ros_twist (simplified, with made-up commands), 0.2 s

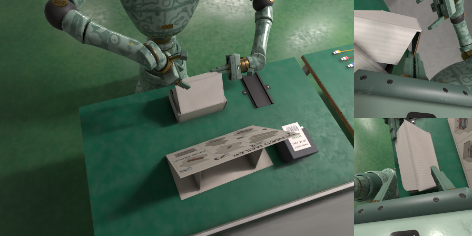R 502 -27 1012, -1 60 -80, 100 3 0, 77. L 456 129 937, 0 -100 -3, -69 -2 73, 2. Base. Camera 989 -214 1737, -40 14 -90, 28 96 3

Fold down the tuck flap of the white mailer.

right_twist: {linear: {x: 0.002, y: 0.040, z: 0.002}, angular: {x: 0.00, y: 0.00, z: 0.00}}
right_gripper: {position: 0.077}
left_twist: {linear: {x: 0.000, y: 0.000, z: 0.000}, angular: {x: -0.01, y: -0.03, z: -0.01}}
left_gripper: {position: 0.004}
cmd_vel: {linear: {x: 0.000, y: 0.000}, angular: {z: 0.00}}
